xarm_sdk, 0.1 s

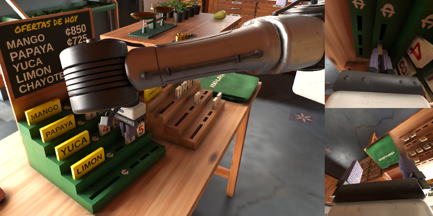R 359 -269 429, 0 0 -100, 0 100 0, 94. L 417 396 102, 1 -1 -100, 97 25 1, 9. Camera -179 747 573, 68 -54 -49, -62 -78 1
right.set_servo_cartesian([359.2, -269.1, 428.5, -180.0, 0.0, -180.0])
right.set_gripper_position(850)
left.set_servo_cartesian([417.3, 396.1, 102.3, 179.6, 0.5, 104.3])
left.set_gripper_position(81)

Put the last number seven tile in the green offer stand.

right.set_servo_cartesian([359.0, -269.2, 428.5, -180.0, 0.0, -180.1])
left.set_servo_cartesian([417.3, 396.1, 102.3, 179.6, 0.6, 104.3])
left.set_gripper_position(198)
